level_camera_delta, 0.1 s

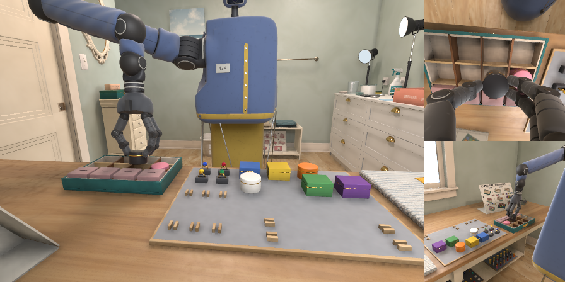R -240 206 691, -1 99 -15, 99 -1 -14, 46, tips 0 -34 176, 15 34 177, -15 34 178. Base. Camera 1059, -1 26 97, 100 2 0

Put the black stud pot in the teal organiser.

R500502500500500500485t500521494i500484496m500483496 B500500500
